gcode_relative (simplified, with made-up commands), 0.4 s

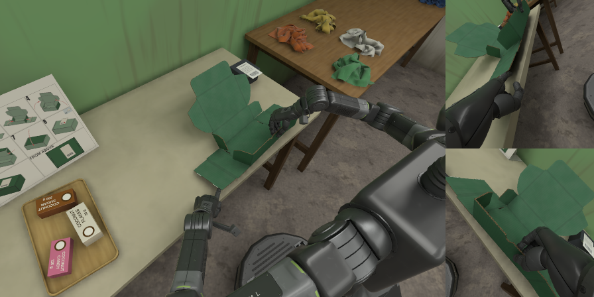R 463 -91 869, -14 -1 -99, 84 53 -12, 0, tips 17 42 124, 21 56 126, 2 50 124, -13 46 121, -27 50 109. L 347 294 767, 5 -6 -100, -70 71 -8, 0, tips 38 -83 86, 27 -143 97, 5 -41 64, -10 -38 58, -21 -38 55. Base. Camera 62 534 1644, 46 -40 -79, -55 -83 10

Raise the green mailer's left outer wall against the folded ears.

T1 G91 G1 X-13.5 Y-3.5 Z-35.5 A2.5 B-10.3 C-0.3 S0.0
T2 G91 G1 X5.0 Y-6.8 Z0.3
